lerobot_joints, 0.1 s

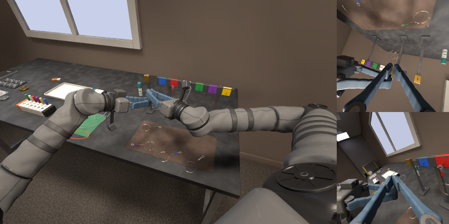R joints 42 73 -60 134 -6 -55 -56, 586 -271 1089, 98 19 -4, 17 -94 -31, 0. L joints 65 5 -62 78 -112 54 -33, 587 -253 1052, 14 -90 -42, 97 20 -11, 3. Camera 92 -46 1437, 65 -41 -64, -54 -84 0
{"right_j1.pos": 41.9, "right_j2.pos": 72.9, "right_j3.pos": -60.0, "right_j4.pos": 134.0, "right_j5.pos": -5.7, "right_j6.pos": -55.1, "right_j7.pos": -55.5, "right_grip.pos": 0, "left_j1.pos": 64.6, "left_j2.pos": 4.5, "left_j3.pos": -61.9, "left_j4.pos": 78.1, "left_j5.pos": -111.7, "left_j6.pos": 53.6, "left_j7.pos": -32.7, "left_grip.pos": 3}

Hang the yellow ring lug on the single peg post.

{"right_j1.pos": 41.9, "right_j2.pos": 72.9, "right_j3.pos": -60.0, "right_j4.pos": 134.2, "right_j5.pos": -5.7, "right_j6.pos": -55.3, "right_j7.pos": -55.5, "right_grip.pos": 12, "left_j1.pos": 64.6, "left_j2.pos": 4.6, "left_j3.pos": -61.8, "left_j4.pos": 78.1, "left_j5.pos": -111.7, "left_j6.pos": 53.6, "left_j7.pos": -32.6, "left_grip.pos": 0}
